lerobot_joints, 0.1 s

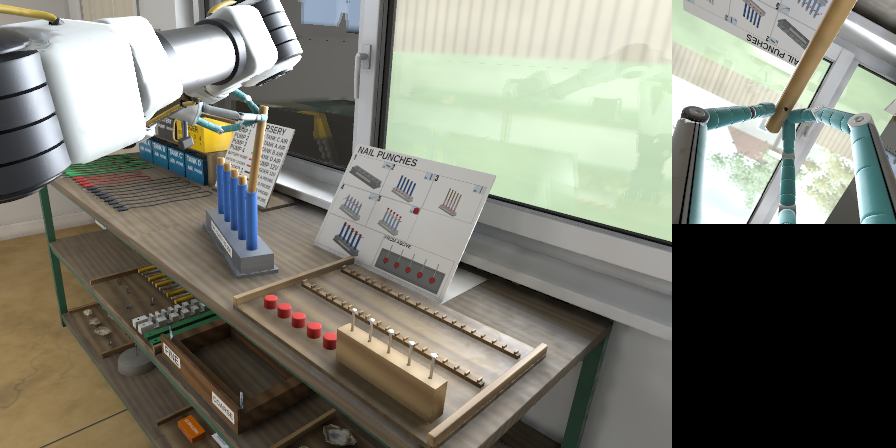R joints 104 16 -119 95 32 -108 36, 771 -161 361, 72 -67 -19, 69 72 6, 11, tips 0 -17 198, 4 8 196, -3 8 196. Torso joints 346. Base. Camera -264 -519 509, 93 16 -34, 18 -98 4
{"j1.pos": 103.7, "j2.pos": 16.2, "j3.pos": -118.8, "j4.pos": 94.8, "j5.pos": 32.0, "j6.pos": -108.4, "j7.pos": 35.5, "grip.pos": 6, "thumb_x.pos": 0.0, "thumb_y.pos": -17.0, "thumb_z.pos": 197.6, "index_x.pos": 4.3, "index_y.pos": 8.3, "index_z.pos": 195.6, "middle_x.pos": -3.1, "middle_y.pos": 8.4, "middle_z.pos": 195.8, "t1.pos": 346.3, "forward.pos": 0.0, "left.pos": 0.0, "turn_left.pos": 0.0}

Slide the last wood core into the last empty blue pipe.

{"j1.pos": 102.8, "j2.pos": 12.9, "j3.pos": -122.6, "j4.pos": 94.7, "j5.pos": 29.0, "j6.pos": -112.7, "j7.pos": 38.3, "grip.pos": 15, "thumb_x.pos": 0.0, "thumb_y.pos": 11.1, "thumb_z.pos": 187.0, "index_x.pos": -20.1, "index_y.pos": -11.1, "index_z.pos": 181.2, "middle_x.pos": 20.7, "middle_y.pos": -12.2, "middle_z.pos": 181.3, "t1.pos": 345.9, "forward.pos": 0.0, "left.pos": -0.1, "turn_left.pos": 0.0}
